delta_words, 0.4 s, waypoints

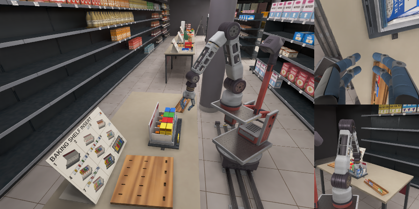R 211 656 1107, -11 99 1, -92 -11 37, 28, tips 18 -21 147, 18 22 147, -18 22 147, -18 -22 146. Base. Camera 747, -2 49 87, 100 4 0

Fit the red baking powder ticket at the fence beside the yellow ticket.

R left 14 down 12 away 103 tipnear 1 cw 3 tipright 6 close 1t500501500i500499500m500499500r500500500 B500500500
